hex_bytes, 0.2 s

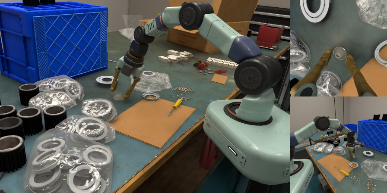R -63 375 851, -32 94 10, 90 33 -27, 40. Camera 1169, 3 42 91, 100 -7 0

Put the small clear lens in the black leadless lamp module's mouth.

7FD823862800800800999
